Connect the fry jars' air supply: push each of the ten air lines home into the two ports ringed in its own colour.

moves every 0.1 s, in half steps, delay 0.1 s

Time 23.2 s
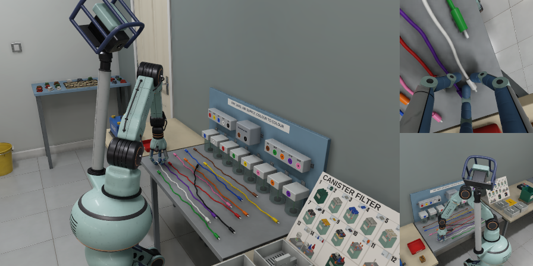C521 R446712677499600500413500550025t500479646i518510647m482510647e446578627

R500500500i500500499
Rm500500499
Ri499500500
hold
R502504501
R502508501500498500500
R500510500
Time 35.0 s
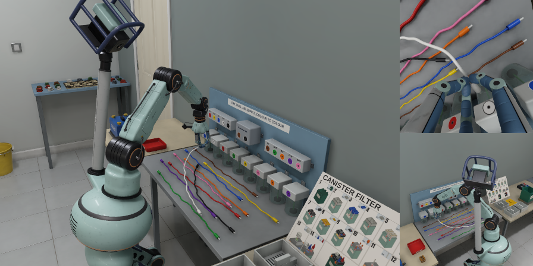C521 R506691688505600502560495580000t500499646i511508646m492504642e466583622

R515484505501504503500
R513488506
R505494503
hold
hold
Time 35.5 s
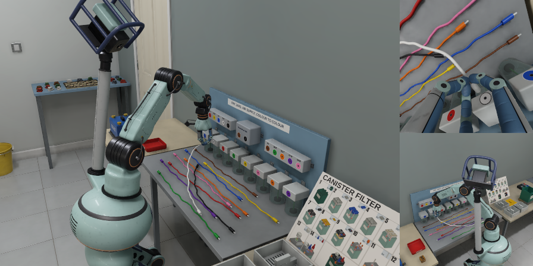C521 R508689689504600503561496579000t500499646i511508646m492504642e467584622

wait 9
R502500501
R505500503
R509498504
R508498506
R508498506501498498500
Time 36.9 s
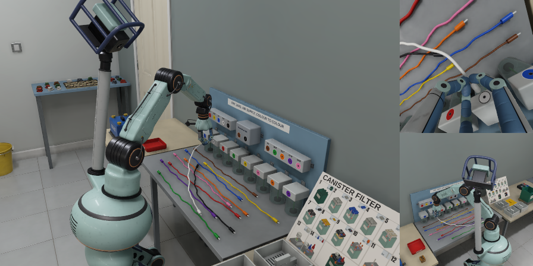C521 R510688690504600503561495579000t500498646i511508646m492504642e468585622

R509498504
R509500504
R509502504
R510504503
R508504502
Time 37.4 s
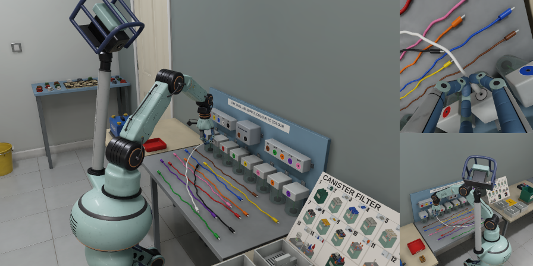C521 R512688691505600503560495580000t500499646i511508646m492504642e469586623

R508504502
R505502503
R505500503m517491488
R507498504t500524482i471482476m522488483
R509498504t500528478i467480470m526486478
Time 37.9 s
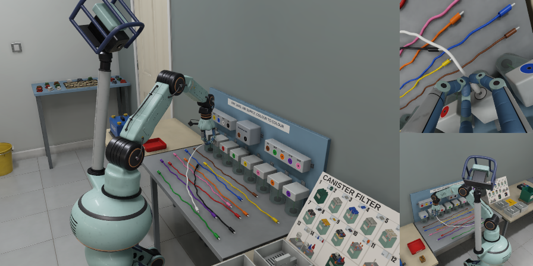C521 R513689691504600503560495580000t500498646i511507646m493503642e469587624

R510500507t500531474i463478464m529484473
R513500509t500534470i460476457m532482467
R515500510t500537466i458474451m535481462
R518498509t500538463i457474447m536480459
R500500500500500500500
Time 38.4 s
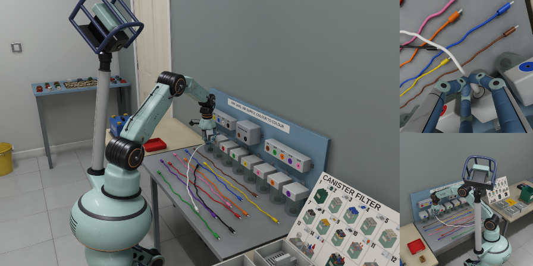C521 R514689693504600503560496580000t500498646i511507646m493502641e470589625

hold
hold
hold
hold
R504500502
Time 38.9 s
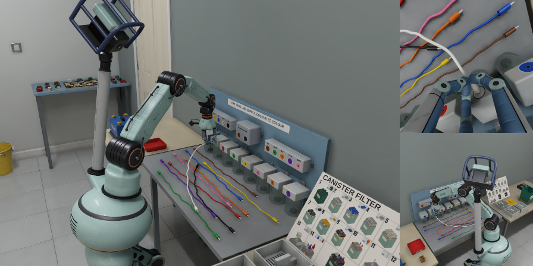C521 R514689692504600502560496580000t500499646i510508646m494503641e470588624

hold
hold
R504498502501500498500
R507498504
R509498504502500496500
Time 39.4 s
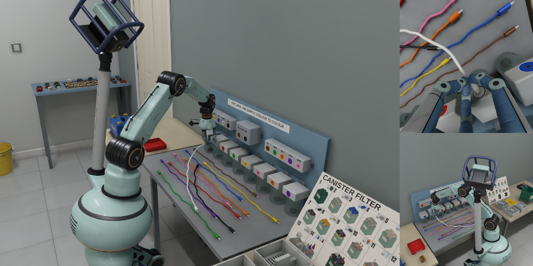C521 R514689692504600503560495580000t500499646i510507646m494503641e470588624

R513498506
R516498508
R520500510
R523500512
R521500511
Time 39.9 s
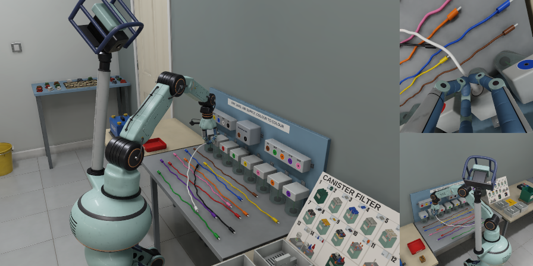C521 R516689693505600503560495580000t500498646i510506646m494502641e471589625

R523498512
R525498513t500540462i458477448
R527498513
hold
R504500500501500498500
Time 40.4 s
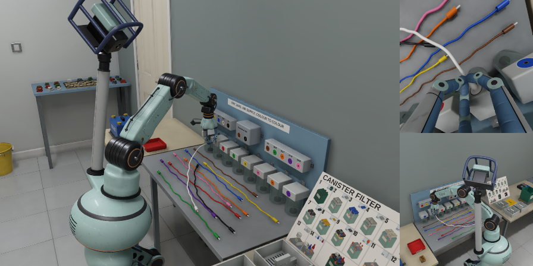C521 R516689694504600502560496580000t500494647i510502645m493499641e471591626

Ri458479449
R507502504
hold
hold
hold
R501498498501502498500t500537468i461480456m532485466
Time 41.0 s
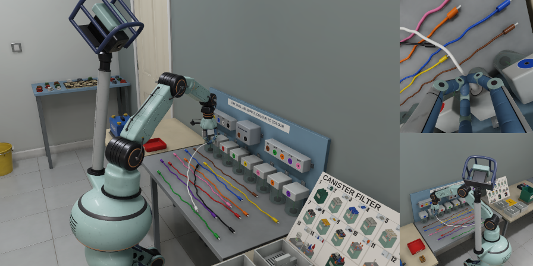C521 R516689693505600502559495580000t500495646i510503645m494500641e471590625

R494498495t500516486i477489480m516494487
R487498494t500487498i504504498m492507502
R482498491t500476501i514510502m482513506
R477492488t500474502i516511502m483512506
R478484487t500483502i512507503m488508504
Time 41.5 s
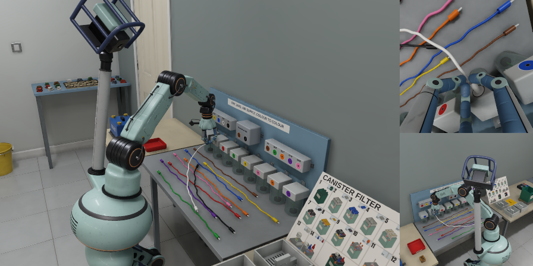C521 R513688692505600503560495580023t500479646i517510645m484509645e469586623

R478474487t500496500i505503501
R478464482500502500500t500502500
R473462460500512500500i499500500
R472468435499524502500
R480484419497532501500
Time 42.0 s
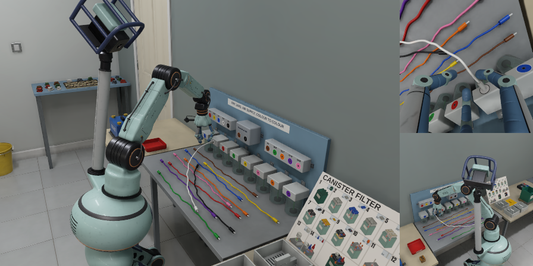C521 R507680684506600503565494576040t500472646i525514647m476514647e463575614

R490504412497534501500
R494514410499536502500
R494514410499538502500
R493514407496538503500
R493514407496536503500
